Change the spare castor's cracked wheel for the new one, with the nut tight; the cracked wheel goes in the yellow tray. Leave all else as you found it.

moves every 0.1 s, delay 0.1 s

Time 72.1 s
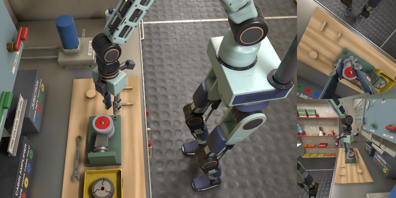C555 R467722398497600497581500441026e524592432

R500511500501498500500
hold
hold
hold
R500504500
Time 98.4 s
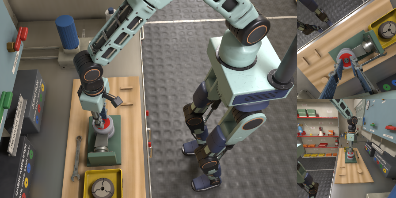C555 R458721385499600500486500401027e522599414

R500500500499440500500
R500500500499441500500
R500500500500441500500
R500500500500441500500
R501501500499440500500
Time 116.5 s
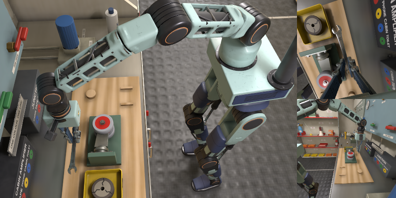C555 R436728369500600501400500496012e512623395

R500535501
R500522501
R500512501
R500506500
R500502500
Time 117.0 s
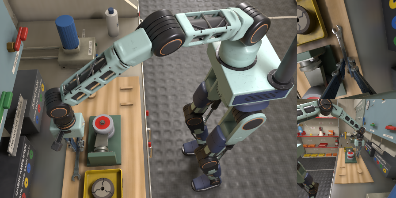C555 R436742369500600500400500496012e509631393

hold
hold
R500500500500500500511
hold
hold
hold
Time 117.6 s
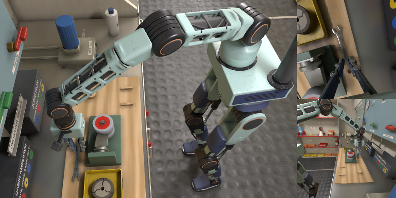C555 R436742369500600500400500496023e509631393

R500498500
R500492500
R501482501501499500504
R503472502502496500500
R507468504504492500523
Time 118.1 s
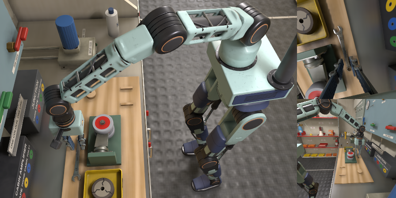C555 R436737369500600501400500495027e510629393

R511468506506487501500
R515470507508484501537
R516472508509482502500
R516473509509481503533
R516473509509481503500
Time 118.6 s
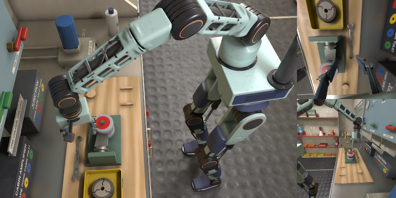C555 R443720372494599513405499468072e519615392

R517472508509481503536
R517472508508481504500
R516473508508482504532
R515474508508483504500
R512479506506486504520
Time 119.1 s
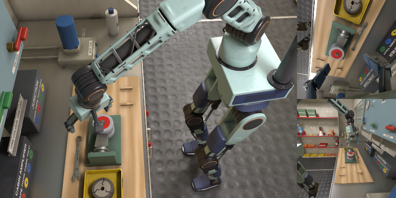C555 R452705377480595523423499436123e535600393

R509486505504490503500
R505492503502494501500
R501497501501498500500
hold
hold
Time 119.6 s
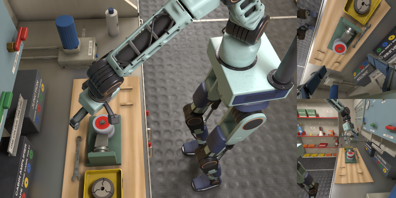C555 R455700379473593525432500427138e543593396

hold
hold
hold
hold
hold
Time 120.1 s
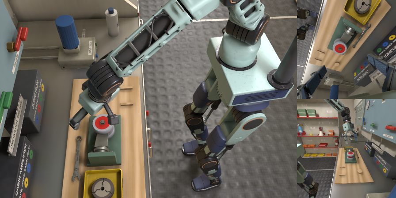C555 R455700379473593525432500427138e543593395

hold
hold
hold
hold
hold
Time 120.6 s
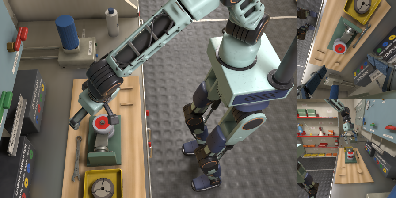C555 R455700379473593525432500427138e543593395

done
